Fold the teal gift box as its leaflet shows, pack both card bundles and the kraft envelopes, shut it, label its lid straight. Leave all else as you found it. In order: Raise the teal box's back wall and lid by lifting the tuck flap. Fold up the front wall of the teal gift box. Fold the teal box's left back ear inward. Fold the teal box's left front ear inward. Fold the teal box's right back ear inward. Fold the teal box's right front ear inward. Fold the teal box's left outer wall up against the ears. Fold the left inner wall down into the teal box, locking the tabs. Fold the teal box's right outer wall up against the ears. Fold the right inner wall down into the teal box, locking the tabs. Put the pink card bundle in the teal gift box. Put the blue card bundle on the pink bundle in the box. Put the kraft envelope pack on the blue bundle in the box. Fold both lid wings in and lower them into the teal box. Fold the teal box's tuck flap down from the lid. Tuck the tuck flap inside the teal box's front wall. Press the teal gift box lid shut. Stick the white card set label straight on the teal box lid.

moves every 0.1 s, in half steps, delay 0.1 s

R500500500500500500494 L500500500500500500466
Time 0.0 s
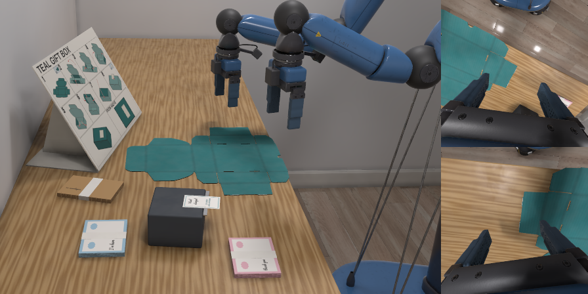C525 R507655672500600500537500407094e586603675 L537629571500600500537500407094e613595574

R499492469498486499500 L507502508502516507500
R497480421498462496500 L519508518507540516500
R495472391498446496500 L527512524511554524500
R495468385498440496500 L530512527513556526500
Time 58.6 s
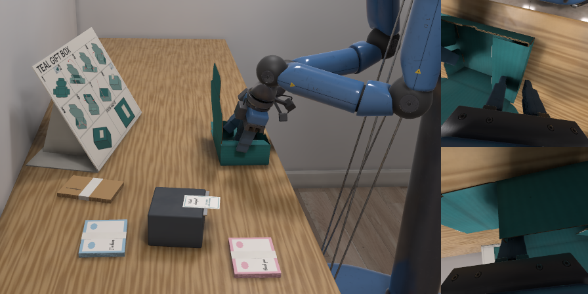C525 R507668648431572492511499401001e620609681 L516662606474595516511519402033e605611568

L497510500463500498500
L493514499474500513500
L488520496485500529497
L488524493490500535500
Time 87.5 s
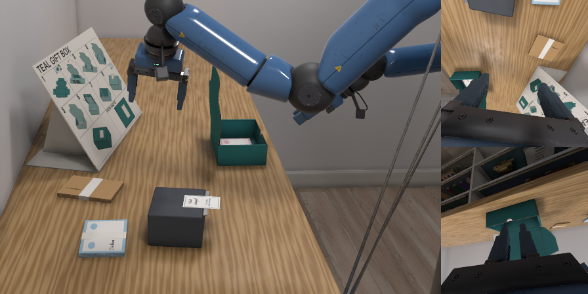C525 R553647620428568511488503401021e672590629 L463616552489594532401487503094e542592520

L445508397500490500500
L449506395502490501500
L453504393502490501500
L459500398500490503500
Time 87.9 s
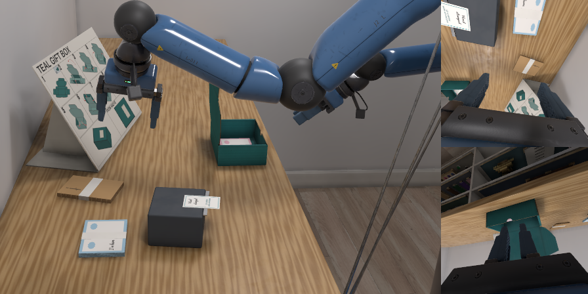C525 R553647620428568511488503401021e672590629 L451618529486594532401487495094e535587510

L466498408502492504500
L477498436500494503500
L487498462500496500500
L494498482500498500500
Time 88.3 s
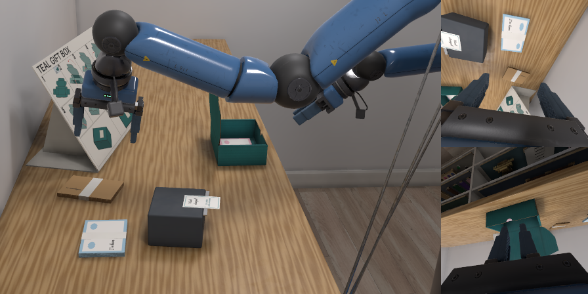C525 R553647620428568511488503401021e672590629 L446618514484593533401486491094e532583503

hold
hold
hold
hold
R500506500e499508502 L500506500e502508501
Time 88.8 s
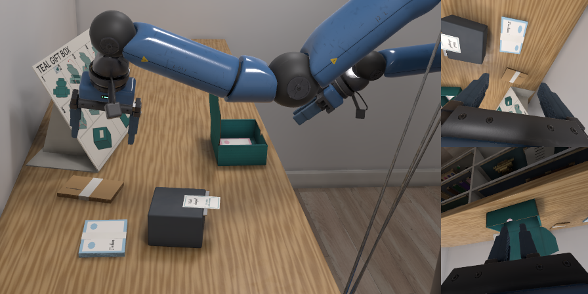C525 R553647620428568511488503401021e672590629 L445617513484593533401486490094e532583503

R500518500e499520502 L500518500e502520501
R500532500e499532502 L502532501e502534501
R500542500e499540502 L499542502e502542501
R500550500e499544502 L499552502e503546500
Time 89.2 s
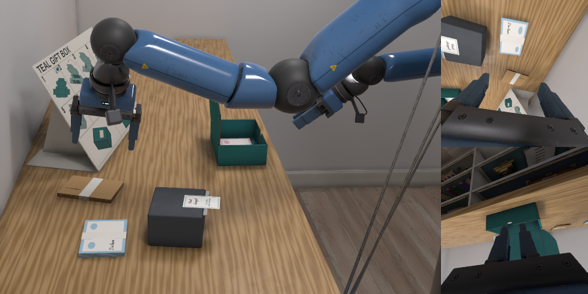C525 R553651620428568511488503401021e671594629 L445622513483593533401486490094e532587503

R500552500e497544500 L500552500e503546500
R500546500e500542500 L501546498e503544500
R500540500e500542500 L501540498e500542500
R500540500e500542500 L500538500e500542500
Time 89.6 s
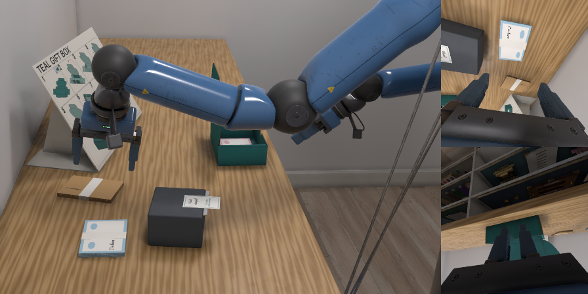C525 R553662620428568511488503401021e671603629 L445633513483593533401486490094e532596503

R502544501e500542500 L500542500e502544501
R502542501e502542501 L500542500e502544501
R500542500e500542503 L500542500e502544501
R500540500e499542502 L500540500e500542500
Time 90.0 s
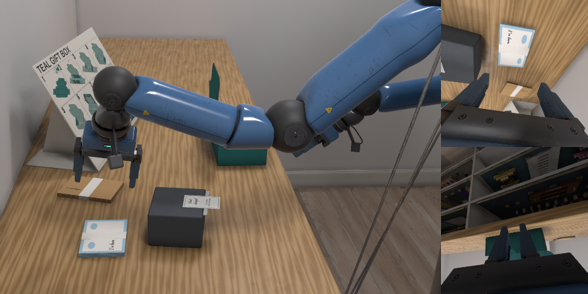C525 R553673620428568511488503401021e671615629 L445643513483593533401486490094e532608503

R500540500e500542500 L500540500e502542501
R500540500e500540500 L500540500e502542501
R500538500e502540501 L500536500e500542500
R500528500e503538503 L500528500e500540500
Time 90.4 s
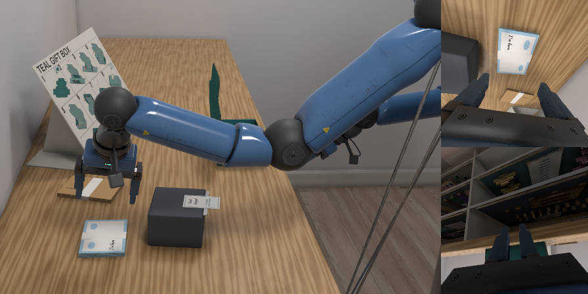C525 R553682620428568511488503401021e671624629 L445652513483593533401486490094e532617503

R500514500e503524503 L500514500e500526500
hold
hold
hold
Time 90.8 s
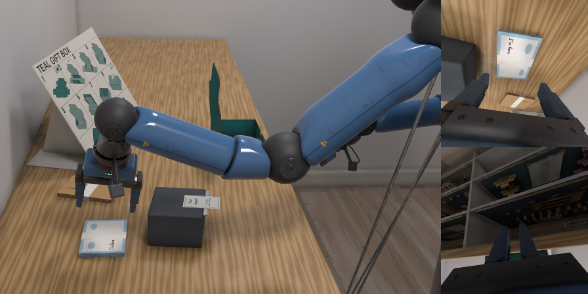C525 R552684620428568511488503401021e671628629 L445655513483593533401486490094e532620503

hold
hold
L500524497
L501542496
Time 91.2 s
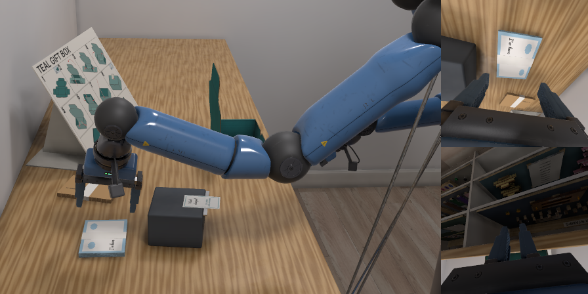C525 R552685620428568511488503401021e671628629 L445657513483593533401486490094e532621503

L503532497
hold
hold
hold
L497528500
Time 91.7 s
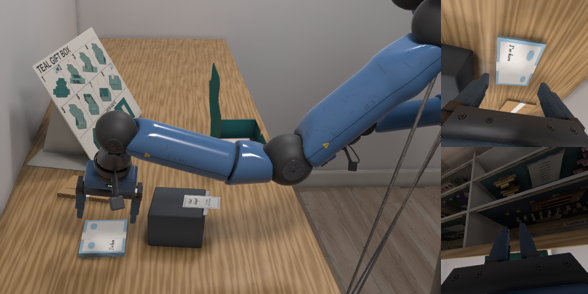C525 R552684620428568511488503401021e671628629 L445661513483593533401486490094e533621503

L496552499500502500500
L497550500
L496534499
L491518498
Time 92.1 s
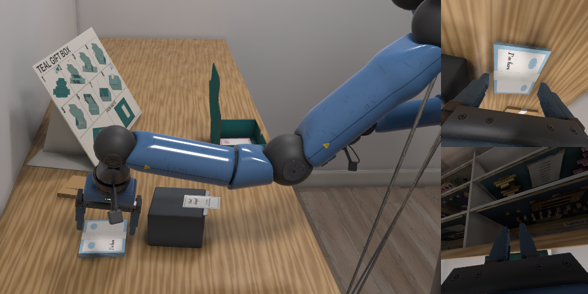C525 R552685620428568511488503401021e671628629 L444670513484593533401486491094e533622503

R503500500 L486504499
L488502498500500497500
R500500500 L493504499502500491500
L496508499501500483500
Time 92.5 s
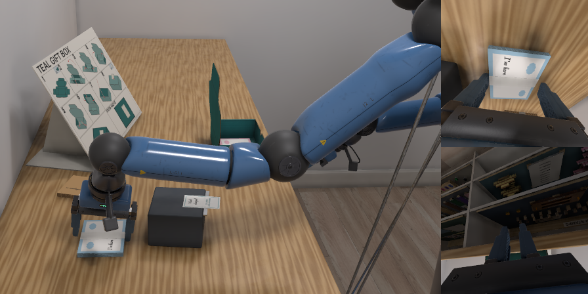C525 R553685620428568511488503401021e672627629 L442672512486593533401488491094e529617502

L497510500502500478487
L500506500501500486500
hold
hold
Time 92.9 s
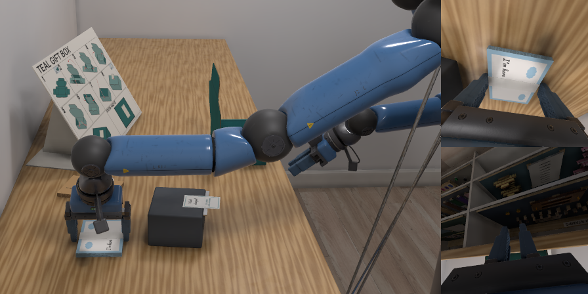C525 R553685620428568511488503401021e671628629 L442673512497594534400500491094e523609502

hold
hold
hold
L499500502500500500504
hold
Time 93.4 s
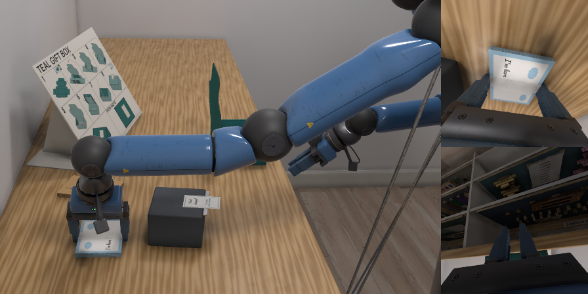C525 R553685620428568511488503401021e671628629 L442673512497594534400500491088e523609502

L500500500
hold
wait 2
L501458524
L500420551
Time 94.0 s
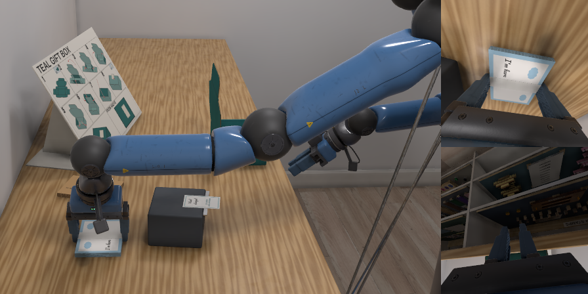C525 R553685620428568511488503401021e671628629 L442670514497594534400500491088e523610503

L499418578500502500500
L498436598503504500500
L499444607503506500500
L502444607503504503500
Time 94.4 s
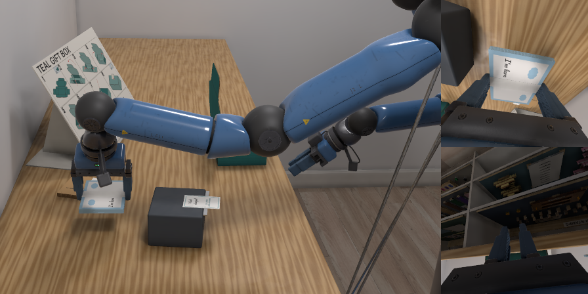C525 R553685620428568511488503401021e671628629 L441655534497594535400499494088e522609512

L506444605503504503500
L511444604503506503500
L517442603505506504500
L521444604505504504500
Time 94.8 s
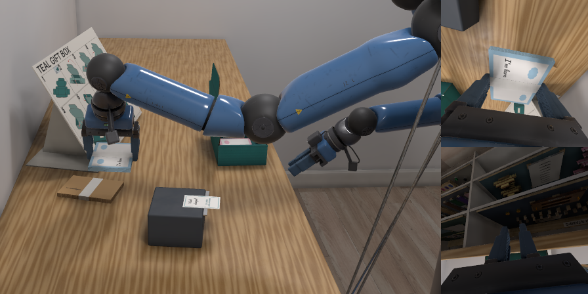C525 R553685620428568511488503401021e671628629 L444643557496593537400497497088e523608523

L525446602505504504500
L530444601506506502500
L536444598507508503500
L542446598506506505500
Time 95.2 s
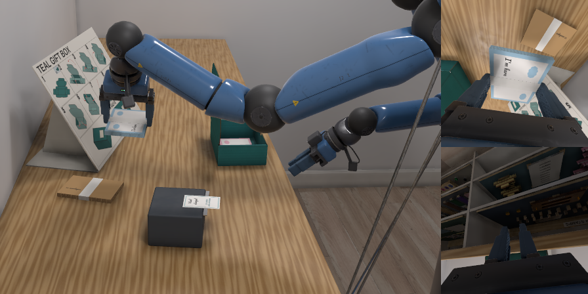C525 R553685620428568511488503401021e671628629 L449632576495591540400495500088e524607531

L546448596507506503500
L550446594507506503500
L557448592507508503500
L561450590509508502500
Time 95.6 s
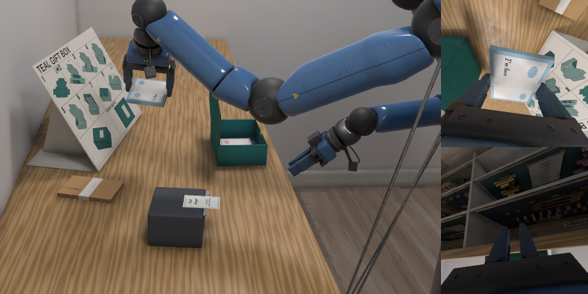C525 R553685620428568511488503401021e671628629 L462619600494589546401491505088e528606543

L566452587509508502500
L570454585509506502500
L577458583509506502500
L582460576509508502500
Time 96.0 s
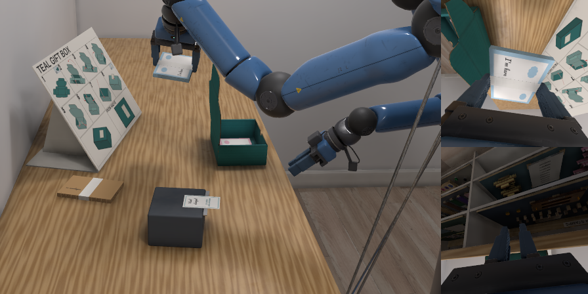C525 R553685620428568511488503401021e671628629 L477609619495586551401489510088e533607553

L588464573508508499500
L593470569508506499500
L597482565508504499500
L602494559505504497500
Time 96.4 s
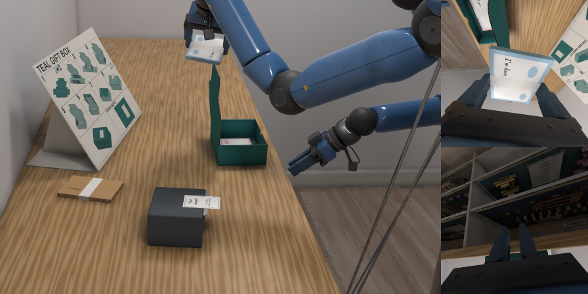C525 R553685620428568511488503401021e671628629 L498603634498582557402488513088e542609561

L603516547502500494500
L598540535499496492500
L580570515495490491500
L559592496489484491500
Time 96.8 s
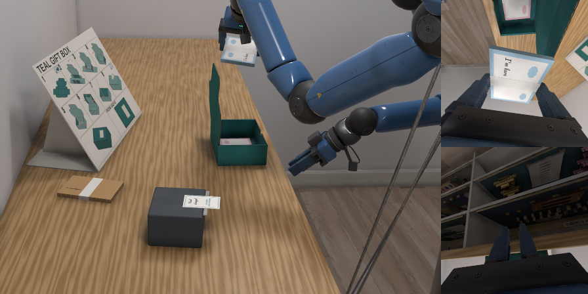C525 R553685620428568511488503401021e671628629 L519611642500583556401493510088e555618564

L536608478483482492500
L520612465479482494500
L508612455478482495500
L499606450478482495500
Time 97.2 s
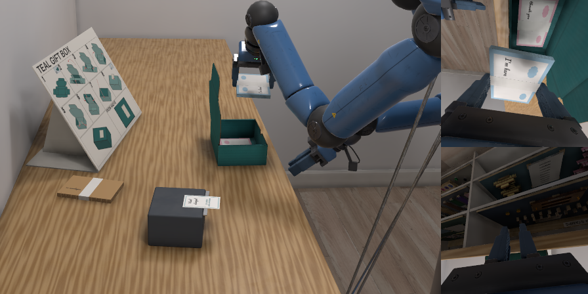C525 R553685620428568511488503401021e671628629 L524636635497590543400499496088e564629556

L487592456483486496500
L476574466488490498500
L475548480493494499500
L479528491
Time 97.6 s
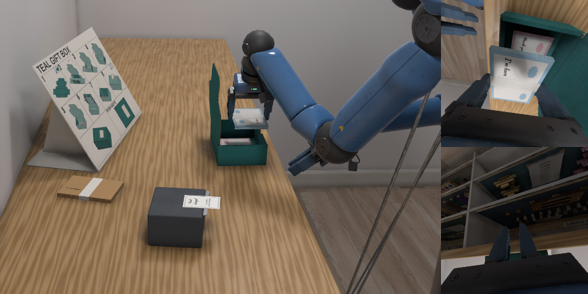C525 R553685620428568511488503401021e671628629 L520652627496594534401500488088e566633551

L488510498
hold
L500498500
hold
hold
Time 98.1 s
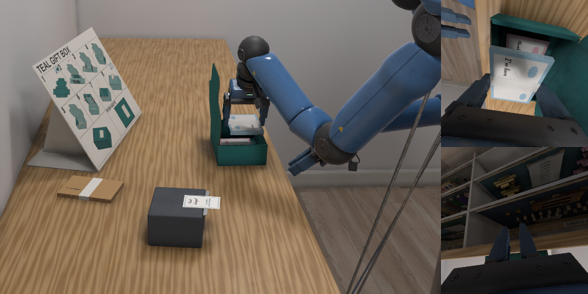C525 R553685620428568511488503401021e671628629 L518654627496594534401500488088e566633551

hold
L487528500
L476556498
L481570498
L493566499
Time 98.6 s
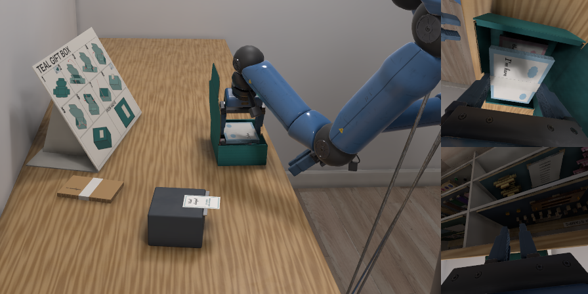C525 R553685620428568511488503401021e671628629 L515664627496594534401500488088e566634549

L498546499
L501522498500500500510
hold
L501506498500500500500
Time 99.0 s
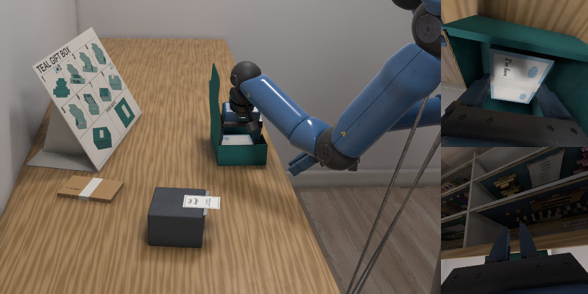C525 R553685620428568511488503401021e671627629 L515670627496594534401500488092e566635548

hold
hold
hold
hold
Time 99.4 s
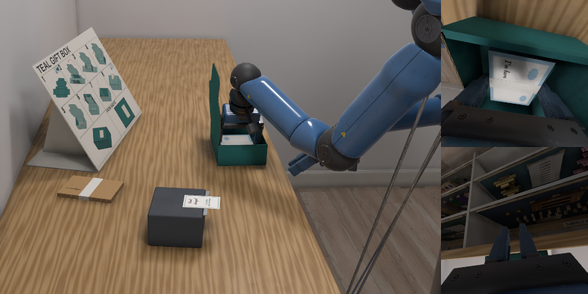C525 R553685620428568511488503401021e671628629 L515671627496594534401500488094e567635547

hold
L506450502
L513402506
L528384513504502501500
